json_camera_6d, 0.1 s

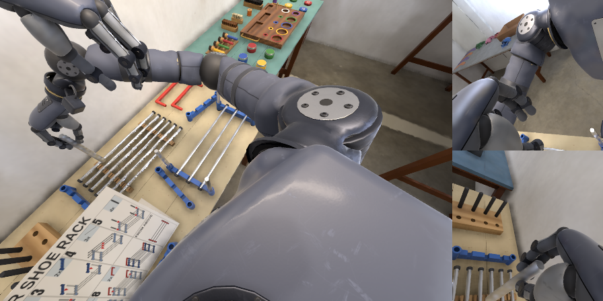R -418 -25 448, -12 55 83, -86 37 -37, 8, tips 15 36 124, 24 59 125, 6 58 125, -10 43 56, -22 42 51. L -158 -106 247, 17 49 86, -98 10 14, 32, tips 15 -23 124, 23 -70 125, 6 -70 126, -10 -40 66, -21 -39 59. Base. Head -50 63. Camera 684, 0 -45 -89
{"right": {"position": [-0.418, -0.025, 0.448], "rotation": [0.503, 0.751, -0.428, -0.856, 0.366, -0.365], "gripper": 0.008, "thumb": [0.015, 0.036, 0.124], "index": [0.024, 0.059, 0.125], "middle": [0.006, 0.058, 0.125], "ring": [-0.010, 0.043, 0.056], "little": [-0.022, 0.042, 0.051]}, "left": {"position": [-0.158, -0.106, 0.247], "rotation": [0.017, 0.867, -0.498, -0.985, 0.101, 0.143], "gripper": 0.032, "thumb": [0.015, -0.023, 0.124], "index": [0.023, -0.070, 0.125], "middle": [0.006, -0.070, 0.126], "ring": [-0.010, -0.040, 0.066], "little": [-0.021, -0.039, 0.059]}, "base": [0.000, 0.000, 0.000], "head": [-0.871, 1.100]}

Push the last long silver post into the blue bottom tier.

{"right": {"position": [-0.365, -0.045, 0.467], "rotation": [0.549, 0.725, -0.416, -0.829, 0.406, -0.385], "gripper": 0.000, "thumb": [0.016, 0.046, 0.120], "index": [0.023, 0.054, 0.123], "middle": [0.006, 0.054, 0.123], "ring": [-0.010, 0.043, 0.055], "little": [-0.022, 0.042, 0.051]}, "left": {"position": [-0.157, -0.107, 0.247], "rotation": [0.016, 0.867, -0.499, -0.985, 0.100, 0.142], "gripper": 0.033, "thumb": [0.015, -0.023, 0.124], "index": [0.023, -0.070, 0.125], "middle": [0.006, -0.070, 0.126], "ring": [-0.010, -0.040, 0.066], "little": [-0.021, -0.039, 0.059]}, "base": [0.000, 0.000, 0.000], "head": [-0.870, 1.100]}
